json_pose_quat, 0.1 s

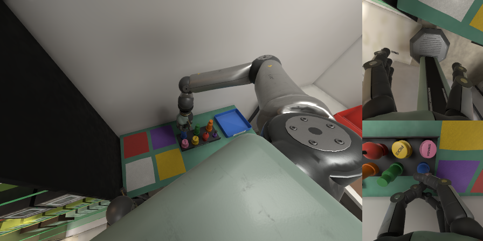R 452 -295 130, 1 1 -100, 19 98 1, 0, tips 0 0 141, 23 -9 140, 0 11 146, -23 -8 141. L 211 106 101, 0 0 -100, 0 -100 0, 126, tips 0 76 145, 23 -74 147, 0 -74 147, -23 -74 147. Base. Camera 105 -45 807, 48 -32 -82, -55 -83 0
{"right": {"position": [0.452, -0.295, 0.130], "rotation": [0.005, 0.093, 0.996, 0.007], "gripper": 0.000, "thumb": [0.000, 0.000, 0.141], "index": [0.023, -0.009, 0.140], "middle": [0.000, 0.011, 0.146], "ring": [-0.023, -0.008, 0.141]}, "left": {"position": [0.211, 0.106, 0.101], "rotation": [0.001, -1.000, 0.000, -0.001], "gripper": 0.126, "thumb": [0.000, 0.076, 0.145], "index": [0.023, -0.074, 0.147], "middle": [0.000, -0.074, 0.147], "ring": [-0.023, -0.074, 0.147]}, "base": [0.000, 0.000, 0.000]}

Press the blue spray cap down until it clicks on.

{"right": {"position": [0.451, -0.295, 0.129], "rotation": [0.002, 0.093, 0.996, 0.001], "thumb": [0.000, -0.004, 0.141], "index": [0.023, 0.000, 0.145], "middle": [0.000, 0.005, 0.146], "ring": [-0.023, 0.001, 0.146]}, "left": {"position": [0.211, 0.105, 0.102], "rotation": [0.001, -1.000, 0.000, 0.000]}}
